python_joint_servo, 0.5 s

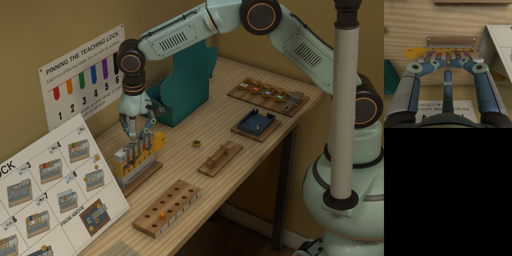R joints -35 36 76 -4 62 -24, 474 341 148, 0 1 -100, 48 87 1, 19, tips 0 -18 146, 15 9 146, -15 9 146. Torso joints 285. Base. Camera -421 1337 1101, 47 -67 -57, -82 -58 0
arm.servo_j([-0.619, 0.625, 1.321, -0.076, 1.088, -0.414])
arm.gripper.move(0.019)
arm.move_thumb(0.000, -0.018, 0.146)
arm.move_index(0.015, 0.009, 0.146)
arm.move_middle(-0.015, 0.009, 0.146)
torso.move(0.285)
base.move(0.000, 0.000, 0.000)

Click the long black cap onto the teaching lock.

arm.servo_j([-0.610, 0.616, 1.293, -0.074, 1.124, -0.418])
arm.gripper.move(0.025)
arm.move_thumb(0.000, -0.021, 0.146)
arm.move_index(0.018, 0.011, 0.146)
arm.move_middle(-0.018, 0.010, 0.146)
